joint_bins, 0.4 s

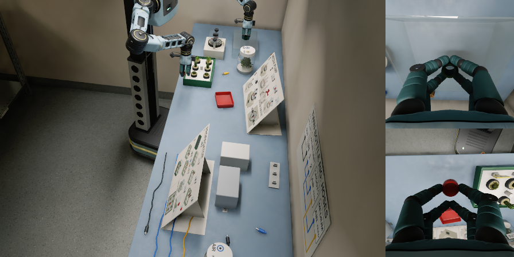R joints 78 73 -104 135 69 -75 -40, 321 -238 181, 0 0 -100, -25 97 0, 24, tips 19 -18 130, 19 22 131, -19 5 130, -19 -6 130. L joints 81 60 -113 76 93 -59 -56, 489 413 107, 0 0 -100, -30 95 0, 0, tips 19 8 130, 19 -8 130, -19 -13 131, -19 13 131. Torso joints 881. Base. Camera 990 -1766 1425, -26 65 -71, 92 39 2

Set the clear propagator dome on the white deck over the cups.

128 128 128 128 128 128 128 21 128 128 128 128 128 128 128 128 128 128 128 128 136 135 130 137 126 119 131 0 128 128 128 128 128 128 128 129 128 128 128 128 128 128 128 128
